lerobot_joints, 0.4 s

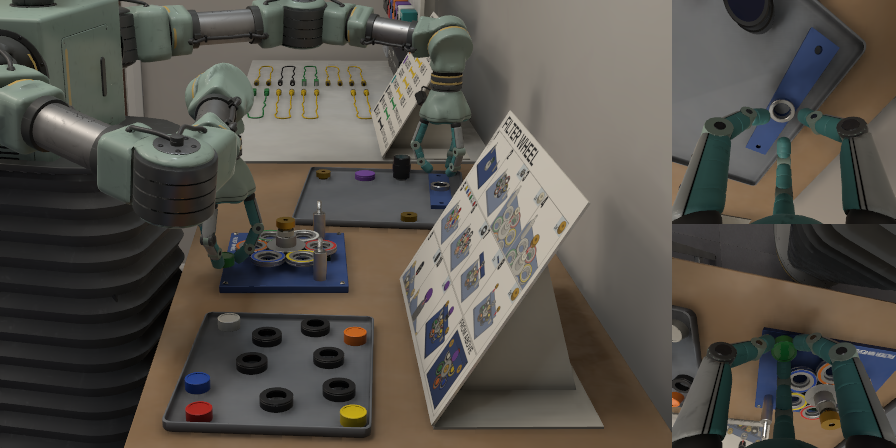R joints 78 29 -82 133 -139 123 158, 343 -92 49, 0 -1 -100, 13 99 -1, 25, tips 0 -20 146, 18 10 146, -18 10 146. L joints 94 40 -103 49 -112 100 44, 621 423 58, 0 0 -100, 40 92 0, 37, tips 0 27 147, 23 -13 146, -22 -13 146. Torso joints 337. Base. Camera 753 -1381 573, -17 93 -33, 98 19 1
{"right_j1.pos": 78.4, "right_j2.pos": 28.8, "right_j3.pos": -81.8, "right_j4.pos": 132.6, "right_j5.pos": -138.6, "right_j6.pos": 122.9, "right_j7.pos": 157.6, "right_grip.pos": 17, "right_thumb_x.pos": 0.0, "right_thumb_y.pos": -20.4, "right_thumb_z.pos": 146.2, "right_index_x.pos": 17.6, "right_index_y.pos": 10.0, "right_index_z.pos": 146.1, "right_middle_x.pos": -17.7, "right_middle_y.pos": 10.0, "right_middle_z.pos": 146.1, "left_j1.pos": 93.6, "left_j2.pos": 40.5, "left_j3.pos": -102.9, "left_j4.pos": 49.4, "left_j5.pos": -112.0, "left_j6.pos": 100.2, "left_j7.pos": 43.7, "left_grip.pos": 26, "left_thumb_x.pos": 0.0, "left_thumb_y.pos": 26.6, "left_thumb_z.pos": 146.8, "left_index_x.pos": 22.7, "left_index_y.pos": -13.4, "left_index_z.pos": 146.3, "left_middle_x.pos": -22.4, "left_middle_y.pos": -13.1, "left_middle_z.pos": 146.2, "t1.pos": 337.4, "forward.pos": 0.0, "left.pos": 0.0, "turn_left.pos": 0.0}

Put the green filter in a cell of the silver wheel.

{"right_j1.pos": 81.1, "right_j2.pos": 11.9, "right_j3.pos": -83.0, "right_j4.pos": 121.9, "right_j5.pos": -137.4, "right_j6.pos": 122.9, "right_j7.pos": 154.4, "right_grip.pos": 7, "right_thumb_x.pos": 0.0, "right_thumb_y.pos": -11.4, "right_thumb_z.pos": 142.5, "right_index_x.pos": 6.0, "right_index_y.pos": 3.3, "right_index_z.pos": 140.3, "right_middle_x.pos": -6.1, "right_middle_y.pos": 3.3, "right_middle_z.pos": 140.3, "left_j1.pos": 93.6, "left_j2.pos": 40.5, "left_j3.pos": -102.9, "left_j4.pos": 49.4, "left_j5.pos": -112.0, "left_j6.pos": 100.2, "left_j7.pos": 43.7, "left_grip.pos": 26, "left_thumb_x.pos": 0.0, "left_thumb_y.pos": 26.8, "left_thumb_z.pos": 146.9, "left_index_x.pos": 22.3, "left_index_y.pos": -13.5, "left_index_z.pos": 146.4, "left_middle_x.pos": -22.1, "left_middle_y.pos": -13.2, "left_middle_z.pos": 146.1, "t1.pos": 337.4, "forward.pos": 0.2, "left.pos": 0.0, "turn_left.pos": 0.0}
